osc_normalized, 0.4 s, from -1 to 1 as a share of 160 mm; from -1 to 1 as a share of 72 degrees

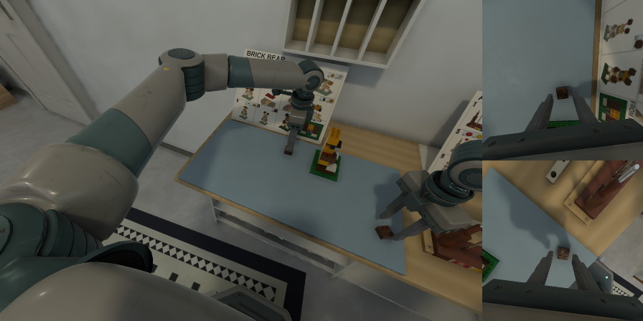R 499 -241 59, 1 0 -100, -85 -52 -1, 48. L 699 98 59, 0 0 -100, 99 13 0, 48. Camera 126 32 578, 59 29 -75, 43 -90 0

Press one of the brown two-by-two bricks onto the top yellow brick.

[0.000, 0.002, 0.000, 0.003, -0.003, -0.001, 0.24, 0.000, 0.003, -0.003, 0.000, 0.000, 0.000, 0.24]
